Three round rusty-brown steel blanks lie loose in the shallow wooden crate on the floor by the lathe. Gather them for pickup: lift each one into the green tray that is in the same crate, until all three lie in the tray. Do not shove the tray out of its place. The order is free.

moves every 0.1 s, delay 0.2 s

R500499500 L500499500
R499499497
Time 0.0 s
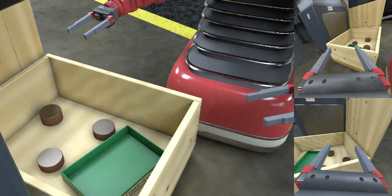C539 R443604459434518427427511568080e537584513 L560605370402512487488509599080e636595427

R498499492 L501499499
R495501482501499499500 L502499498
R492503470503498499500 L504499497
R489508457507496497500 L506499495
R488514447511494495500 L507499493
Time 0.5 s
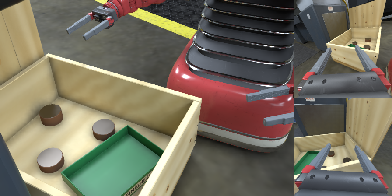C539 R443604457434518427427511568080e537584512 L560605370402512487488509599080e636595427

R487519442514492494500e445478502 L508499492
R487524440515491494500e437479495 L509499491
R488527441515491494500e435482486 L509499490
R488530443515491494500e436486477 L510499490
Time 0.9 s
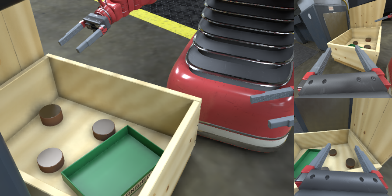C539 R439608442440529425424508564080e525580513 L562605368402512487488509599080e637595425

R489533445516491494500e443495467 L510499490
R488536448516491493500e451507457 L510499490
R488540451516492493500e457512450 L510499490
R488543453517492493500e459512445 L510499490
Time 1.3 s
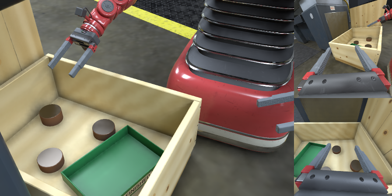C539 R435618423451545425417503556080e505577507 L565605364402512487488509599080e638595422

R488545455517492493500e462510441 L510499490
R490546455517491493500 L509499491
R490545460515492493500 L508499492
R492543464512494494500 L506499493
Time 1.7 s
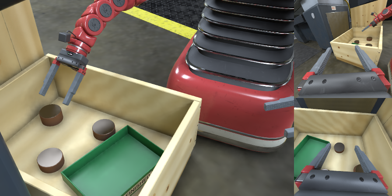C539 R431631407462560430412500548080e492581490 L568605361402512487488509599080e640594419

R494536472508496496500 L505499495
R496527481505498498500 L504499497
R498516489
R499509497 L501499500
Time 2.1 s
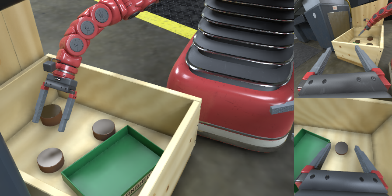C539 R428646395472571436409501541080e484584470 L570605359402512487488509599080e641594417

L500499500
hold
hold
hold
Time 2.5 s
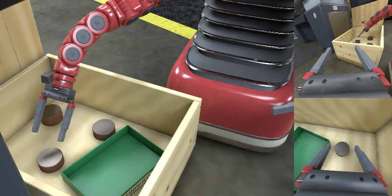C539 R428650392473573437408500540080e483585465 L571605358402512487488509599080e641594416

hold
R500498500 L500498501
R500497500
hold
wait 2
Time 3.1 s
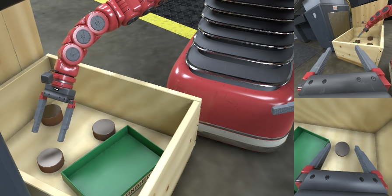C539 R428650392473573437408500540080e483585465 L571605358402513487488509599080e641594416

hold
R500502500 L500502500
R500509500e500510499 L500509500e500509500
R500518500e500519499 L500518500e500518500
R500527500e500527499 L501527501e500527500
R500530500e500530498 L501531501e500530500
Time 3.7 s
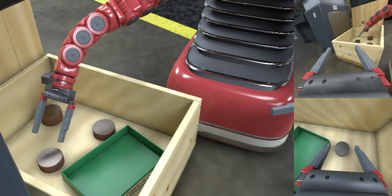C539 R428651392473573437408500540080e483586465 L571606358402512487488509599080e641594416

R500530500e500530498 L501530500e500530500
R500524500e500528501 L500524500e501528500
R500515501e500519502 L500514500e501519500
Re500510502
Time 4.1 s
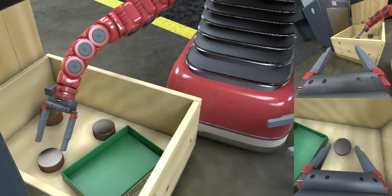C539 R428661392473573437408500540080e483595465 L571616358402512487488509599080e641603416

R500500500
hold
hold
hold
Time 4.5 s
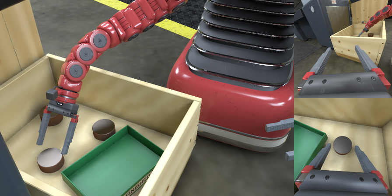C539 R428664392473573437408500540080e483599465 L571619358402512487488509599080e641608416

R500502498
R499507495
R497513491
R495518489
R495519490501500500500
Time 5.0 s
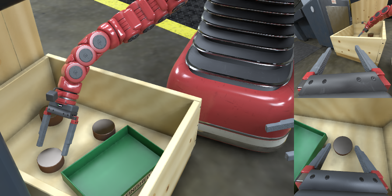C539 R427665391473573437408500540080e483600464 L571619358402512487488509599080e641608416

R497517491
R497513493
R498508494
hold
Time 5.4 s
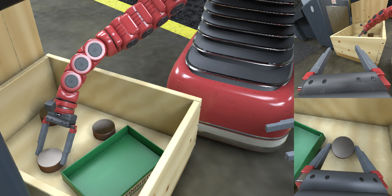C539 R426671388473573437408500540080e482601457 L571619358402513487488509599080e641608416

hold
hold
R500499500500500500483
hold
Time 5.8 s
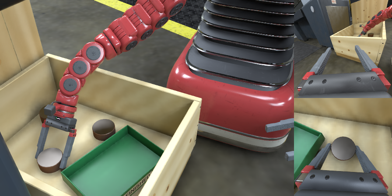C539 R426673387473573438408500540080e482602454 L571619358402512487488509599080e641608416

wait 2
R500498500
R500495500
R500490500
R499481500
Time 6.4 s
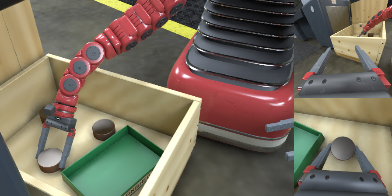C539 R426673387473573438408500540075e482602454 L571619358402512487488509599080e641608416

R498471500
R500465500
R501461500
R501466499
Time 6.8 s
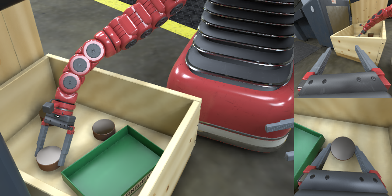C539 R425670387473574438408500540075e481600456 L571619358402513487488509599080e641608416

R500474499
R500484500
hold
hold
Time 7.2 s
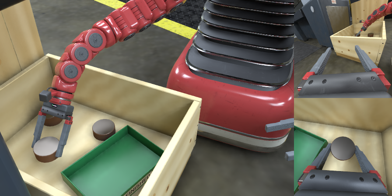C539 R426660387473574438408500540075e480596461 L571619358402512487488509599080e641608416

R500495500
hold
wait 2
R504493499499500501500
R510490497499499501500
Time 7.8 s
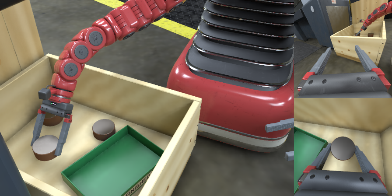C539 R426659387473574438408500540075e480595461 L571619358402513487488509599080e641608416

R522486493499495501500
R532483489499490500500
R542484487499484500500e506502507
R549487486500480500500
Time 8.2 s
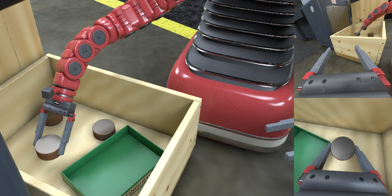C539 R429657385474573437407500538075e481595463 L571619358402513487488509599080e641608416

R553489484500478500500
R553490484499477500500
R554491483499476500500
R554493484499476500500
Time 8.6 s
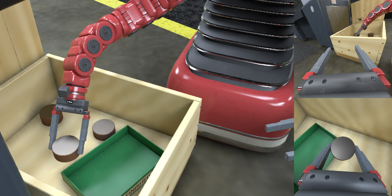C539 R445654381488574433402500518074e483595465 L571619358402513487488509599080e641608416

R554494484499476500500
R555497485499476500500
R555501485499476500500
R552506485499477500500
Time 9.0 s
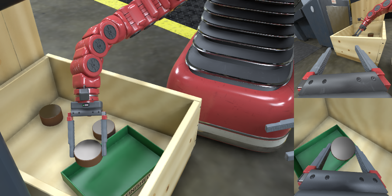C539 R462653376506573432400500491074e485596464 L571619358402513487488509599080e641608416

R545518487500481500500e512515478
R536529490500486500500e514518479
R522534495
R512532499
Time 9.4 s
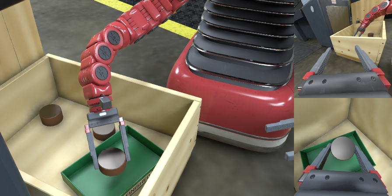C539 R478657371522573436405500468074e487598458 L571619358402513487488509599080e641608416

R504525501
R501519502
R500513502
R500508501
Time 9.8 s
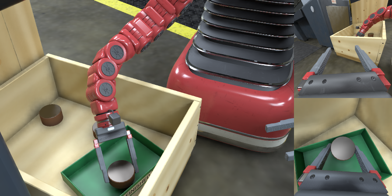C539 R482668369524573437407499464075e491603453 L571619358402513487488509599080e641608416

R500504501
R500503500500500499510
R500500500
hold
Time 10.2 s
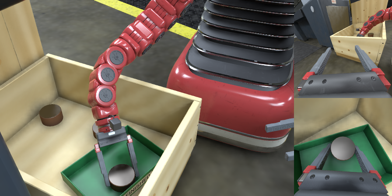C539 R482672370524574437407500464075e492605452 L571619358402513487488509599080e641608416

hold
R500500501
hold
hold
R499494501
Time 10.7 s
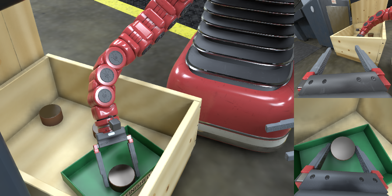C539 R482673370525573437407500464080e492605451 L571619358402512487488509599080e641608416

R499488503
R498478505
R496471508
R490465515500504500500
R484463522500509500500
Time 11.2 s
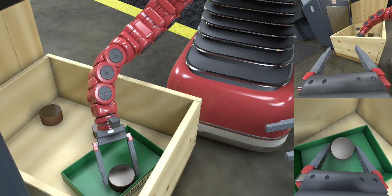C539 R482670370525573437407500464080e491604453 L571619358402512487488509599080e641608416

R479469526500515499500
R476477526500520499500
R476486525500523499500e507495535
R476492524500525499500
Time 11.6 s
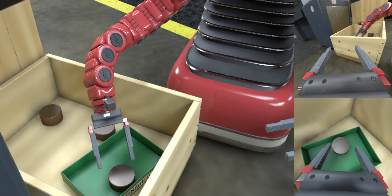C539 R477659376519574435404500471080e489599462 L571619358402512487488509599080e641608416

R475493522499526500500
R476495523500526499500
R476495523500526500500
R476495522500525500500
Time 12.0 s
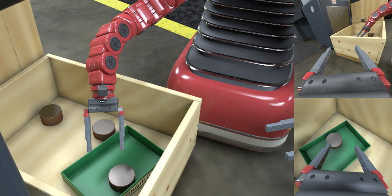C539 R469655384502574433400501497080e491597473 L571619358402512487488509599080e641608416

R476497523500525500500
R475497523500525500500e516505511
R476497524500526499500
R476498525500526499500
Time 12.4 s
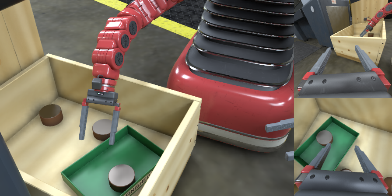C539 R462654391483575435403501525080e494596480 L571619358402512487488509599080e641608416

R476498525500526500500
R476498524500525500500
R476499525500526500500
R476500527501526500500e515509493
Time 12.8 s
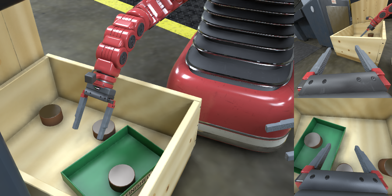C539 R454653399467575443414501552080e500598482 L571619358402512487488509599080e641608416

R477499526501526500500e508504494
R477498526501525500500e499499495
R477499526501525500500e490493498
R477499525500525500500e482487499
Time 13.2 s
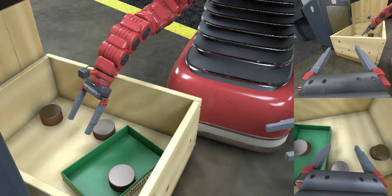C539 R446654407452575455432501574080e505601480 L571619358402512487488509599080e641608416

R478499525500526500500e477482498
R478499526500526500500e476482494
R477499526501526500500e478484490
R477500526501526500500e481488486
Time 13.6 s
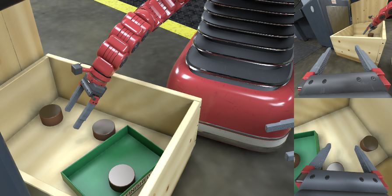C539 R439654415442576470455501589080e500598480 L571619358402512487488509599080e641608416

R478501526501526500500e483491483
R479503525501526499500e486495481
R479504525501526499500e486496479
R478507526501526499500e484495478
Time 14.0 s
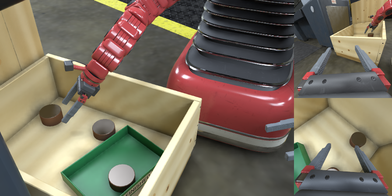C539 R431654423436576488482500598080e494594477 L571619358402512487488509599080e641608416

R477510525501524500500e483494478
R476513524500520500500e483496479
R479515520501514500500
R484514514500508500500
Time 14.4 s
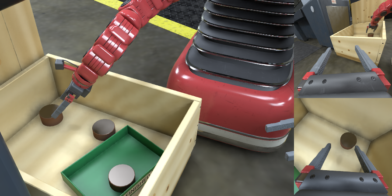C539 R424657431436577507510500599080e489592470 L571619358402512487488509599080e641608416

R492511506500504500500
hold
hold
R500499501
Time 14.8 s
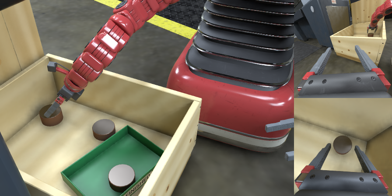C539 R418661437437576515523500597080e486592466 L571619358402513487488509599080e641608416

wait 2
R498503501
R495508501500499500500e497500497
R491516502e496502493
R488521503e495503489
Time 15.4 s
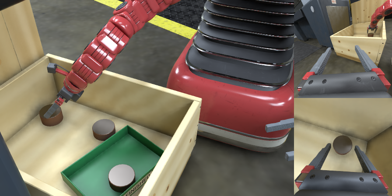C539 R417662437437576516524500597080e486593465 L571619358402512487488509599080e641608416

R489521502e497505487
R491519503
R493513502
R496510501
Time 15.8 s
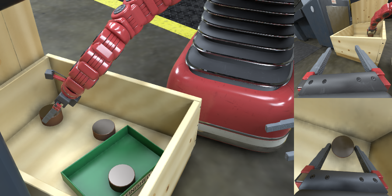C539 R414669438437576515523499597080e485594462 L571619358402513487488509599080e641608416

hold
hold
hold
R500499500500500500483
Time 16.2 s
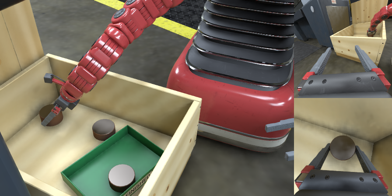C539 R412672438437577515523500597080e485596460 L571619358402513487488509599080e641608416

hold
hold
hold
R500498501
R499495501
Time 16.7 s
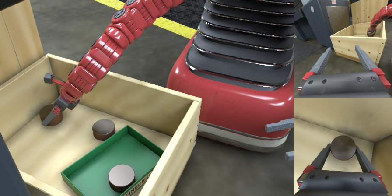C539 R412673438437577515523500597076e485596460 L571619358402512487488509599080e641608416

R499490501
R499481500
R499471499
R499464498
R500464499
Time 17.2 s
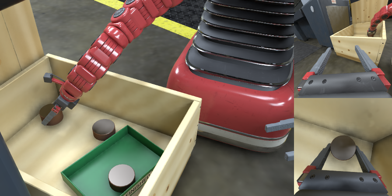C539 R412672439438577515523499597076e484595461 L571619358402513487488509599080e641608416

R500465501
R501472500
hold
R500490499
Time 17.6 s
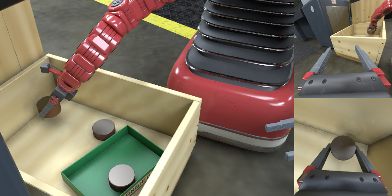C539 R413662438438577515523499597075e482588465 L571619358402513487488509599080e641608416

hold
hold
hold
hold
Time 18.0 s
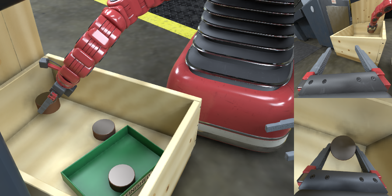C539 R412658438438577515523499597075e481586466 L571619358402513487488509599080e641608416

hold
R500494500
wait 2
R504492495e503504498
R508490489e505505496
R516486476500497501500e508506492
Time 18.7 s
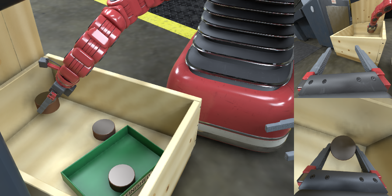C539 R412658438438577515523499597075e481586466 L571619358402513487488509599080e641608416

R524484463499494501500
R532483451500490501500
R537485442499487501500
R541488437500485500500
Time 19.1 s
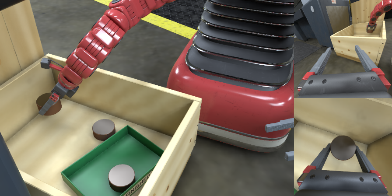C539 R416656433437577514521499598075e483588464 L571619358402513487488509599080e641608416

R542490436500484500500
R543491434500484500500
R544492433499483500500
R544493435499484501500
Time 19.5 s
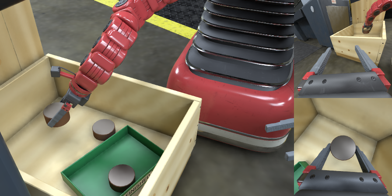C539 R428653414436577505506499600075e487587457 L571619358402513487488509599080e641608416

R543493436499484501500
R543497437500484501500
R543503438500485500500e521501461
R539515445500487500500e523504461
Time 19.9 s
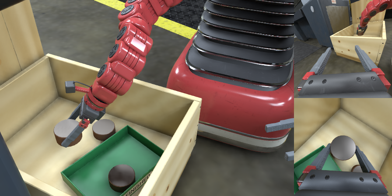C539 R442652393436576493488500599075e492589446 L571619358402513487488509599080e641608416

R533526454500490500500e525506463
R522533471e524510471
R513533486e521511479
R505525496e515509488
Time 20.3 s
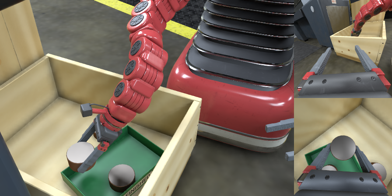C539 R454657374438577484473499596075e500590433 L571619358402513487488509599080e641608416

R502518500e511507493
R500511502499500501500e507505495
R501507501
R499503502
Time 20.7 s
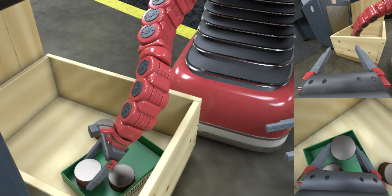C539 R457668371439577483471499596075e506594428 L571619358402513487488509599080e641608416

R499502500499500500510
R499500500
hold
hold
